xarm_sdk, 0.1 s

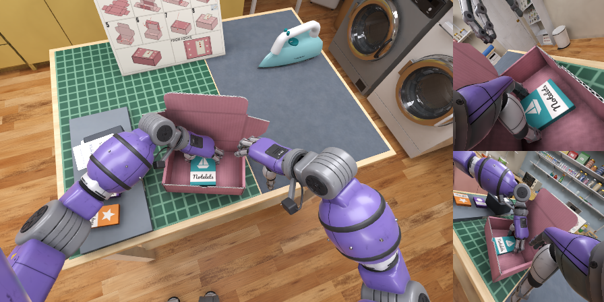R 430 -254 162, 7 5 -100, 82 57 9, 96, tips 15 -12 123, 21 106 124, 4 106 125, -13 107 121. L 529 -126 20, 9 0 -100, 8 100 0, 73, tips 15 -5 124, 24 -94 126, 6 -94 125, -11 -43 55. Base. Camera 222 -121 719, 43 -11 -90, -13 -99 6
right.set_servo_cartesian([429.7, -254.2, 161.8, 174.9, -0.3, 125.0])
right.set_gripper_position(850)
right.move_thumb(15.2, -12.4, 122.9)
right.move_index(20.8, 105.5, 124.2)
right.move_middle(4.1, 106.2, 125.4)
right.move_ring(-12.8, 106.6, 121.5)
left.set_servo_cartesian([529.1, -126.0, 19.6, 179.8, 4.9, 175.2])
left.set_gripper_position(648)
left.move_thumb(14.9, -5.4, 124.5)
left.move_index(23.6, -93.5, 125.7)
left.move_middle(6.1, -93.6, 125.2)
left.move_ring(-10.7, -42.9, 55.3)
base.move(0.0, 0.0, 0.0)

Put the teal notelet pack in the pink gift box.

right.set_servo_cartesian([429.5, -254.0, 161.4, 175.0, -0.3, 125.0])
right.move_thumb(15.3, -12.4, 122.8)
right.move_index(21.0, 105.4, 124.2)
right.move_middle(4.0, 105.9, 125.4)
right.move_ring(-12.8, 106.1, 121.6)
left.set_servo_cartesian([528.7, -125.1, 18.4, 179.8, 4.9, 175.3])
left.set_gripper_position(518)
left.move_thumb(15.5, -28.0, 122.6)
left.move_index(23.1, -81.9, 126.6)
left.move_middle(6.1, -82.1, 124.6)
left.move_ring(-10.3, -42.5, 55.6)
